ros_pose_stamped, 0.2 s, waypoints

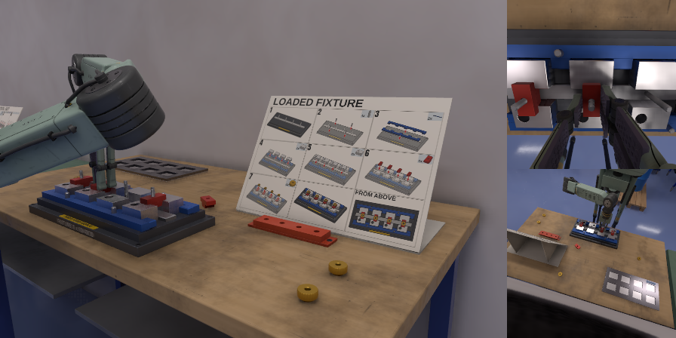R 508 29 946, 0 0 -100, 8 -100 0, 24. Base. Camera 82 -832 1164, 72 66 -22, 67 -74 -2
pose: {position: {x: 0.5077, y: 0.0291, z: 0.9462}, orientation: {x: 0.999, y: 0.038, z: -0.002, w: 0.000}}
gripper: {position: 0.0236}
base: {forward: 0.0000, left: 0.0000, turn_left: 0.000}

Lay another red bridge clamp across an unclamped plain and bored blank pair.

pose: {position: {x: 0.5078, y: 0.0291, z: 0.9451}, orientation: {x: 0.999, y: 0.037, z: -0.002, w: 0.000}}
gripper: {position: 0.0000}
